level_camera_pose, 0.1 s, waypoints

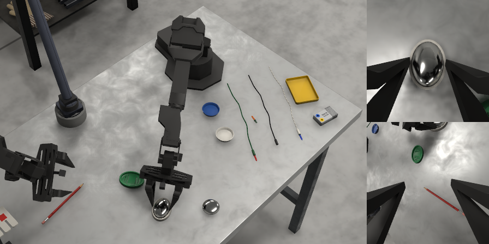R -292 1342 872, 49 81 32, -5 39 -92, 66. L -40 1498 887, -12 86 -49, -97 0 25, 51. Camera 2373, 1 78 62, 100 -2 0
R427835468549581532495539408066 L490875472488586451403500525051

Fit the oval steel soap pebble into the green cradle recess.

L490875472487586451403499524051
